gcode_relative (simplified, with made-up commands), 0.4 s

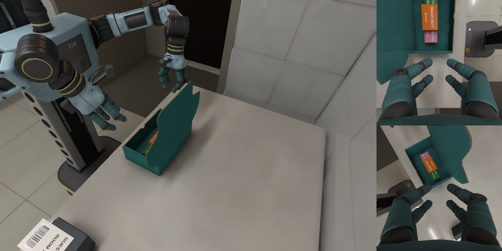R 503 -160 282, 21 39 -90, 88 -47 1, 28, tips 18 -22 131, 19 22 131, -19 22 131, -19 -22 131. L 493 150 189, 2 -22 -97, -100 0 -2, 26, tips 19 21 130, 19 -20 130, -19 -20 130, -19 21 130. Base. Camera 864 -431 684, -31 62 -72, 88 48 4

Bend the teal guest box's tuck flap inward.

T1 G91 G1 X64.0 Y24.8 Z24.8 A11.0 B-11.0 C19.9 S25.9
T1 M100 (thumb) 0.0 -1.2 0.5
T1 M100 (index) 0.0 3.2 0.9
T1 M100 (middle) 0.0 3.2 0.9
T1 M100 (ring) 0.0 -3.2 0.9
T2 G91 G1 X60.0 Y29.5 Z36.2 A-9.5 B-6.7 C-0.4 S14.7
T2 M100 (thumb) 0.0 -1.3 0.1
T2 M100 (index) 0.0 1.9 -0.4
T2 M100 (middle) 0.0 2.4 -0.4
T2 M100 (ring) 0.0 -2.3 -0.2
